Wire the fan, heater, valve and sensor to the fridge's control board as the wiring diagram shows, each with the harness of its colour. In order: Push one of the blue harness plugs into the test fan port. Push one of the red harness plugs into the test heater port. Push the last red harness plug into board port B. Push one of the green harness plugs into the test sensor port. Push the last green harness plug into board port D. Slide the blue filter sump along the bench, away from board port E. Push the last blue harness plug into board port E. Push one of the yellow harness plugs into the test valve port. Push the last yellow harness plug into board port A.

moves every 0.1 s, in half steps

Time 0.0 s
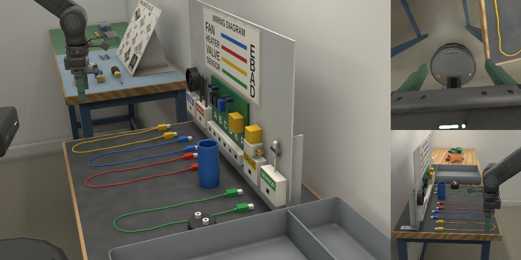C522 R404622625500600500514500401110e343494634

R498500500
B500497501
B500491502
B501482504
B501472506
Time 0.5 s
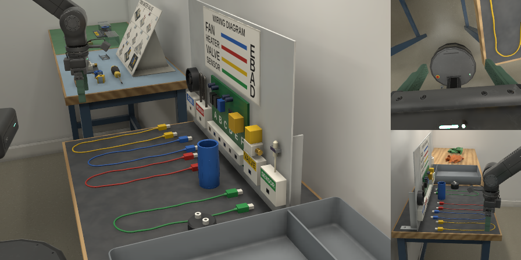C522 R405622621500600500515500401110e344494630

B501464509
B502456511
B502450512
B502444513
B503439514
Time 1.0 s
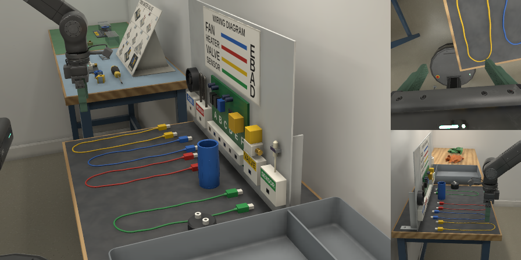C522 R409622602500600500518500402110e348494608

B503436515
B503434516
B503433517
R500498500 B503433516
B503434516
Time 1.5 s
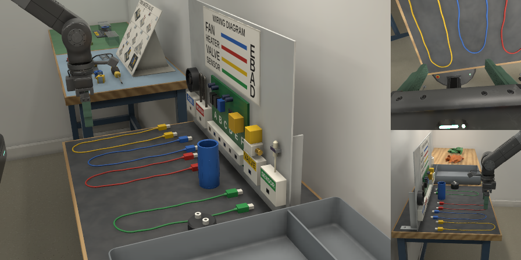C522 R419622569500600500525500403110e357494575

B503436515
B503441514
B503446513
B502452512
B502459510
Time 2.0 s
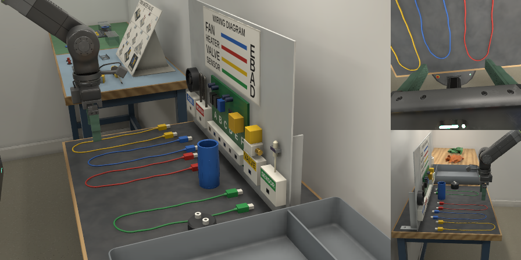C522 R428622546500600500530500405110e365494547

B501467508
B501475506
B500483504
hold
hold
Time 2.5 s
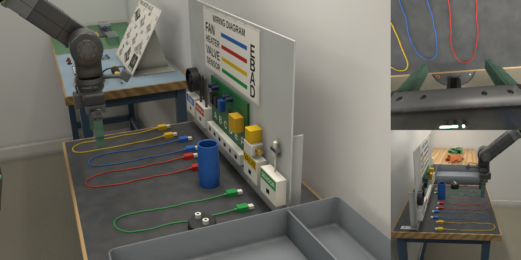C522 R431622538500600500532500405110e369494536

hold
hold
hold
hold
hold
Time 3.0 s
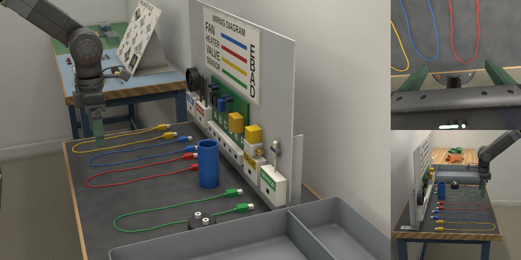C522 R431622539500600500532500405110e369494536

R508478513501500494460
R518452529504500488460
R521434542505500485460
R526426549507500483500
R530422552507500483460
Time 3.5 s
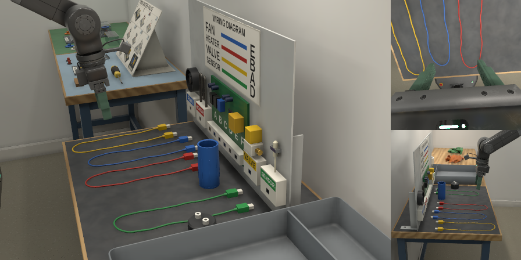C522 R437606549512599504531500405069e359491535

R532420550507500481460
R530418552507500481467
R530418552507500481500
R530420552505500481500
R530420550505500481500
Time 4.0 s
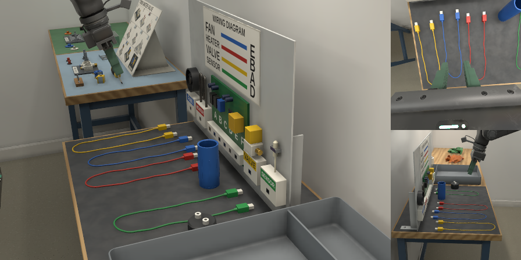C522 R444586561528595509531500405028e348489533

R530418552507500481500
R532420552507500481500
R540430555507500481500
R548446556507500481500
R551488547507500485500
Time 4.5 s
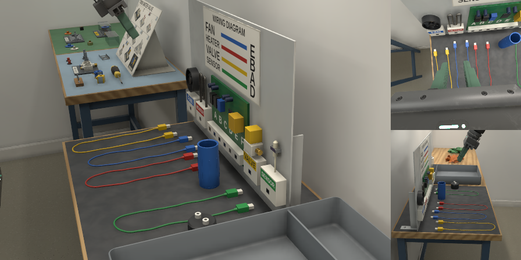C522 R456566578546587515531500405028e347489533

R549526534504500490500
R539536521
R523530510
R508516501
hold
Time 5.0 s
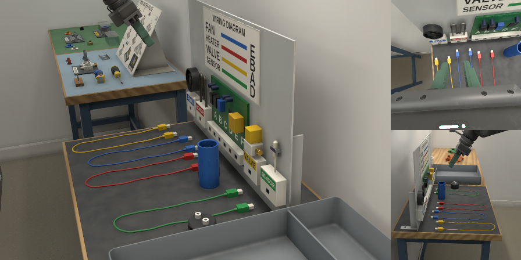C522 R464573582549586516531500405028e356491539

hold
hold
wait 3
R496498497
hold
hold
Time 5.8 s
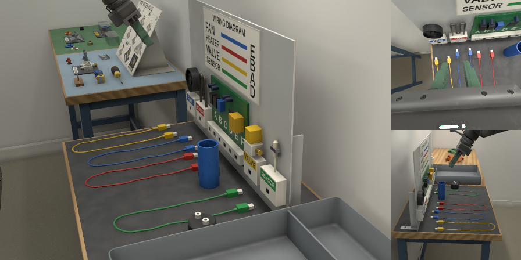C522 R464573582549586516531500405028e355491539

hold
R498502500
R498510500e498510500
R498522500e498524500
R500534500e498536500
R500542500e500540500
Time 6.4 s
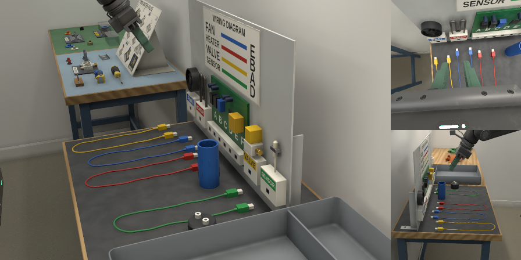C522 R464578582549586516531500405028e355496539

R498550498e502542500
R498548498e502542500
R498542500e500542500
R498538500e498540500
R498538500e498540500
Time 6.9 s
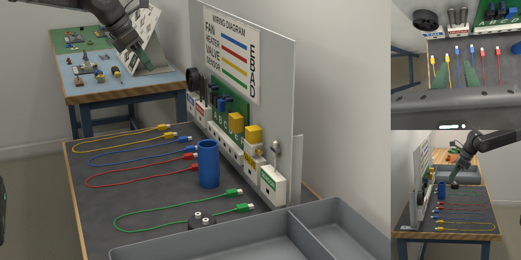C522 R463591582549586516531500405028e356507539

R498540498e500540500
R498538498e498540500
R500536500e498540500
R500540500e500540500
R498540500e498540500
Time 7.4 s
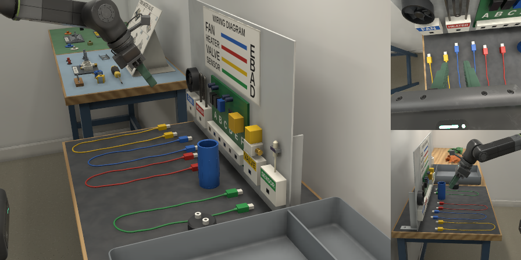C522 R464602582549586516531500405028e356519539

R498538498e498540498
R498538498e498540500
R498538500e498540500
R498536500e498540500
R500528500e496540497
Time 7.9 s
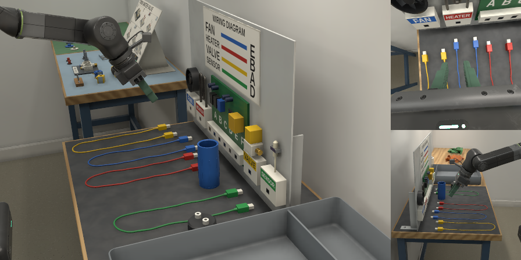C522 R463612582549586516531500405028e356530539

R500516500e496528497
hold
hold
hold
hold
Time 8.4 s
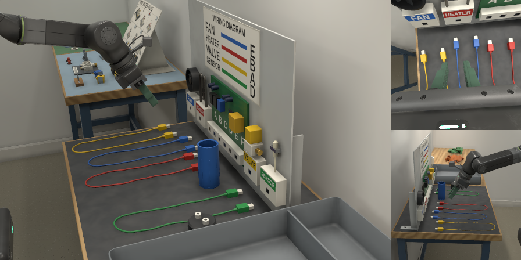C522 R464615582549586516531500405028e355533539

hold
R510518502
R521540506500500498500
R531556509
R535560510
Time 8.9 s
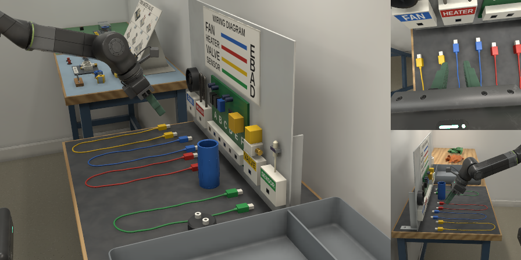C522 R469625584549586516531500405028e361535542

R533558509
R529550509
R521536508
R513524504
R506512501
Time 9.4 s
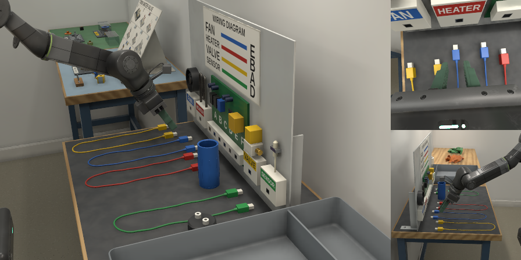C522 R475636586549586516531500405028e372539548

hold
hold
R508514503
R517532505
R523540506
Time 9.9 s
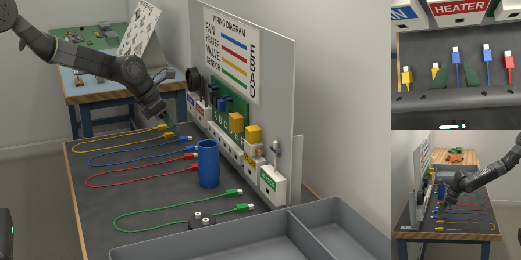C522 R478641587549586516531500405028e375541550

R523536506
R517530505
R512522502
R506510501
hold
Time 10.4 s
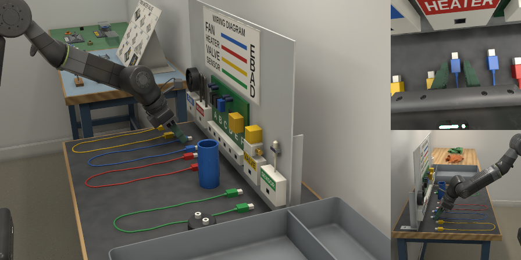C522 R482647588549586516531500405028e382545554

hold
R498498500500502500471
R498498500
hold
hold
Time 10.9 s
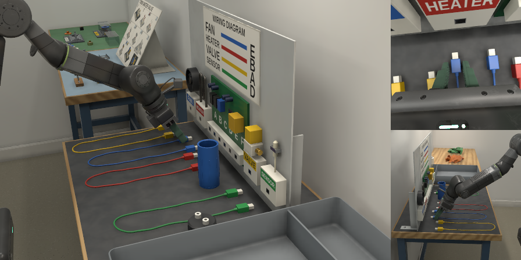C522 R482647588549586515530500405017e382545554

R498498498
hold
R496494497
R490474496
R482450497
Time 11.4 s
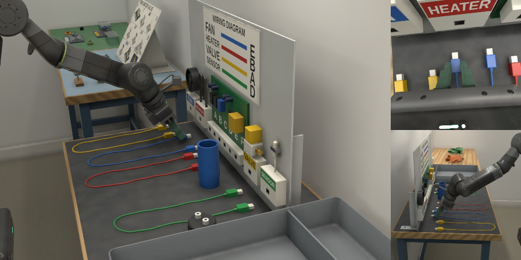C522 R481643587549586515530500405017e380544553

R471432503
R465428517500498500500
R462446544
R466472571
R481492578
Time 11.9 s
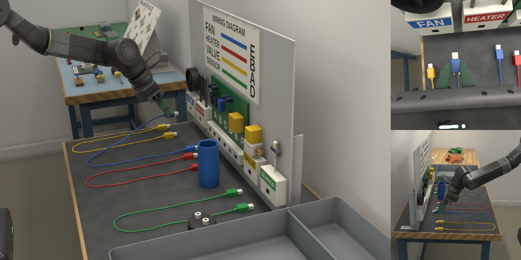C522 R473630597549586516531500405017e370539551

R499502567
R515506543
R521504520
R515502507
hold
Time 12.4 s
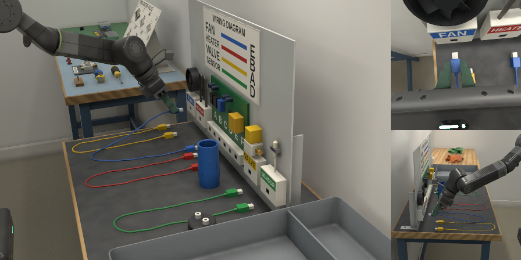C522 R476632608549586516531500405017e374543558

hold
hold
R512498502
R525496506
R525498506
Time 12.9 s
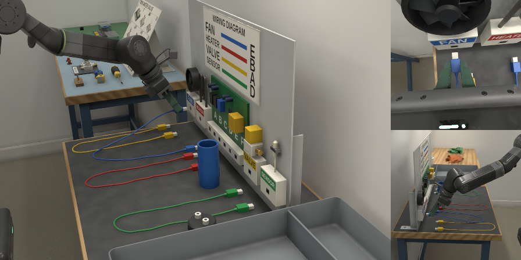C522 R479631608549586516531500405017e376544559

R519498505502500498500
R517498505
R515498505500500498500
R516498503
R519498505501500496500
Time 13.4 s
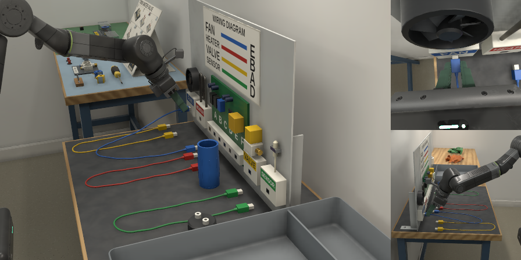C522 R484631610549585516531500405017e379546561

R521498506
R523498508
R523498508503498494500
R513498504
R508498501503500496500
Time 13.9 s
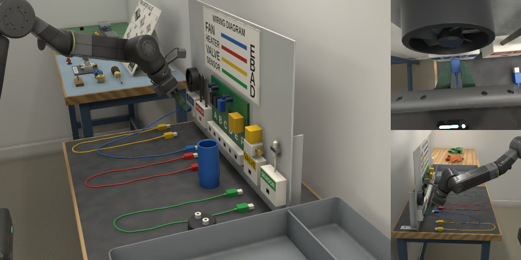C522 R485632611549585516531500405017e381547561

R502496500500500498500
R498496498500500500500
R494496497
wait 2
R496496497500500500512
hold
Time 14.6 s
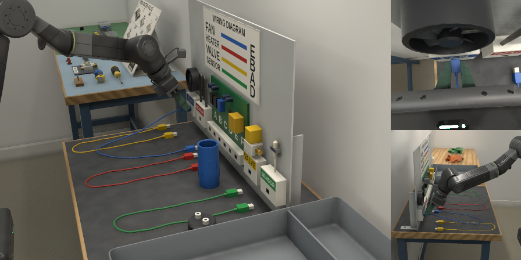C522 R485631611549586516531500405017e380547561

hold
hold
hold
hold
R491486494
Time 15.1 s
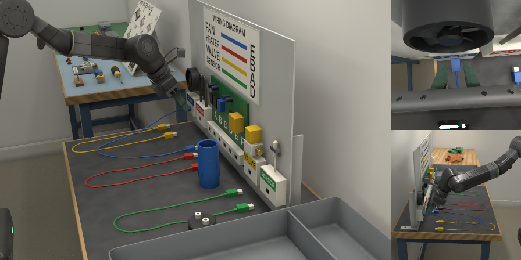C522 R484631610549586516531500405029e380547561

R476462486
R470454463
R473470431
R481490406
R489500397500498500500
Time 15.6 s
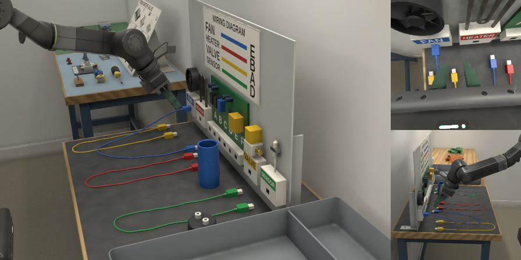C522 R478624594549585517532500405029e372540551

R489504395
R489506395
R489506395
R489508395
R495516406500498500500
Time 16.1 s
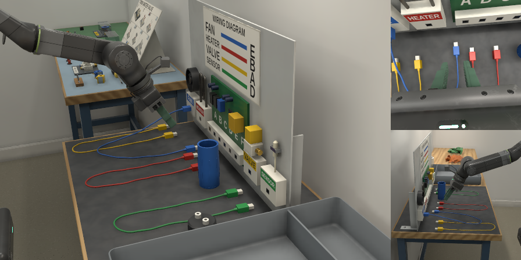C522 R476626565549585517533500406029e366536539

R508532424
R516542452
R519538483
R512526498
hold
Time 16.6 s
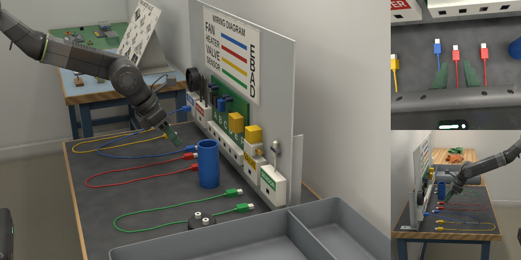C522 R480635556549586518533500406029e372538538

R498500500
R498498502
hold
R504508503
R513524504500502500500
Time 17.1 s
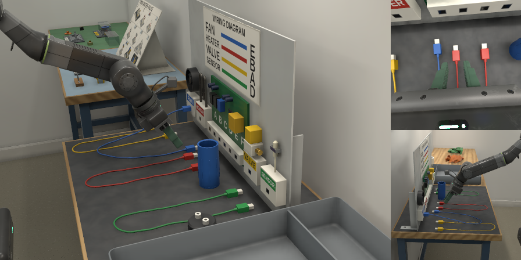C522 R481637557549585517533500406029e373538538

R521536508
R523542508500502500500
R521536508500502500500
R515526507500502500500
R508516503
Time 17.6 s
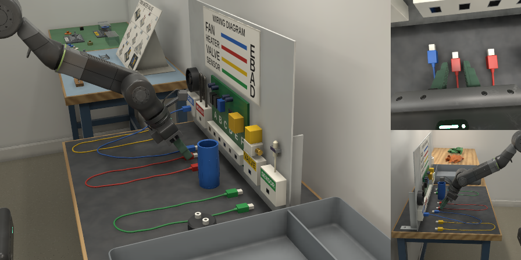C522 R486647559549586516531500405029e382542541

R502506500
hold
hold
R498498500500500500471
hold
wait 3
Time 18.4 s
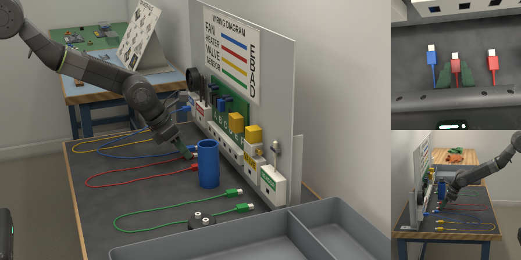C522 R487647559549586516531500405017e383543542

hold
R496484499
R496456499
R490432511
R483424530
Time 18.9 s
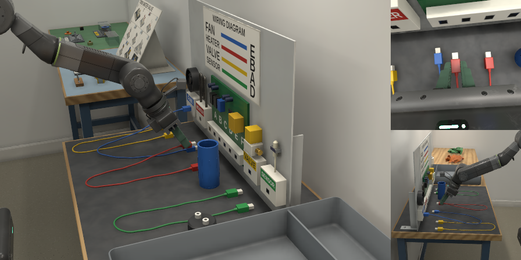C522 R485637561549586516531500405017e378541540

R475438555
R469466578
R474488587
R486500583
R504504563
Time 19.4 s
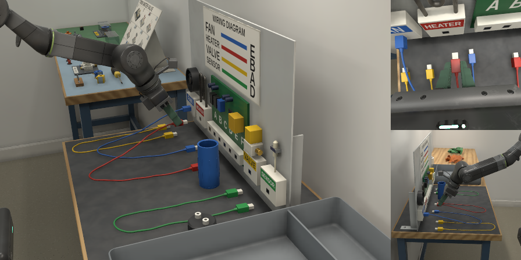C522 R480631581549586516531500405017e372539546

R520504538
R522504516
hold
hold
hold
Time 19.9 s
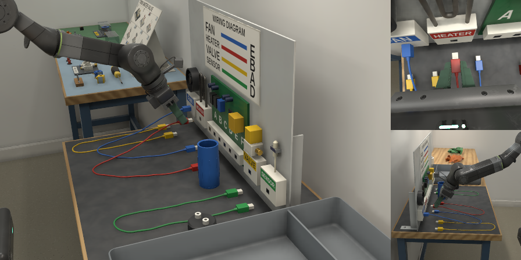C522 R483631585549586516531500405017e376541549

hold
R512498504
R525498508
R525500508498500498500
R521498506
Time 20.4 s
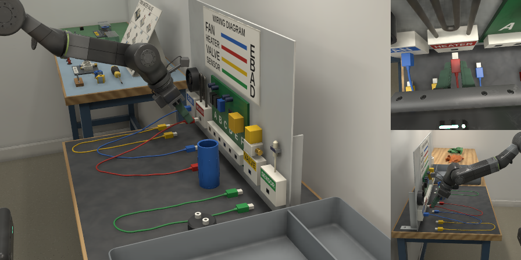C522 R488632586549586516531500405017e379543550

R517498505500500498500
R515498505
R515498505
R519498507502500498500
R519500507503500496500
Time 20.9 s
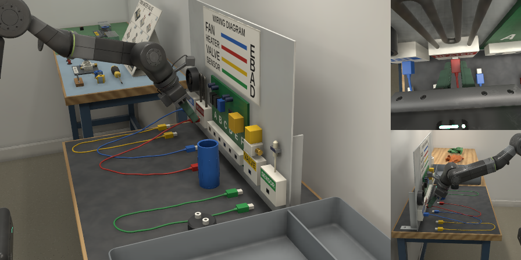C522 R492631588549586516531500405017e383545552

R523500508
R519500505
R515500505501500494500
R510500504501500496500
R504498501500500498500
